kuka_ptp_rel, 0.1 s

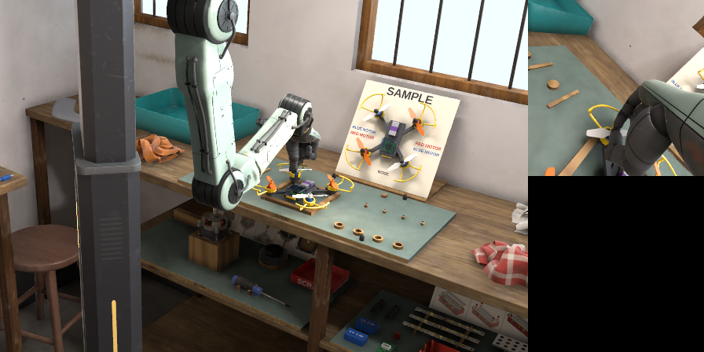R joints -41 4 110 9 -74 -13, 443 382 61, 4 5 -100, 58 81 6, 0, tips 22 42 128, 25 67 130, 8 54 76, -14 51 68. Torso joints 686. Base. Camera -202 -1378 838, 27 88 -40, 96 -27 6

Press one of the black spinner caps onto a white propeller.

; hold
